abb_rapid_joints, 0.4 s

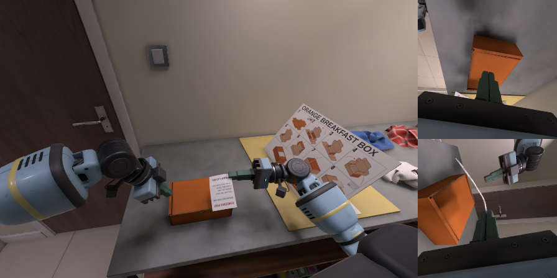R joints 28 35 -1 101 112 -67 16, 482 -224 985, 32 94 -10, -6 12 99, 0. L joints 102 24 -89 97 85 -65 -26, 499 -8 972, 11 -41 -91, 98 -12 17, 0. Torso joints 464. Base. Head -19 35. Camera 159 -29 1399, 77 -27 -58, -33 -94 0
T_ROB_R: MoveAbsJ [28.1,34.9,-1.3,101.0,112.2,-66.8,16.1], vmax, fine, tool0;
T_ROB_R: g_MoveTo 0.4;
T_ROB_L: MoveAbsJ [102.4,24.3,-88.5,97.0,84.9,-64.5,-26.2], vmax, fine, tool0;
T_ROB_L: g_MoveTo 0.0;
Set_torso [464.4];
Set_base [0.0,0.0,0.0];
Set_head [-19.1,35.2];

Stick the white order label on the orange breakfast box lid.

T_ROB_R: MoveAbsJ [45.1,27.8,-12.4,82.7,109.0,-73.8,8.0], vmax, fine, tool0;
T_ROB_R: g_MoveTo 4.3;
T_ROB_L: MoveAbsJ [102.9,23.3,-88.1,95.3,87.8,-66.8,-30.0], vmax, fine, tool0;
T_ROB_L: g_MoveTo 4.9;
Set_base [-0.1,-0.1,0.0];
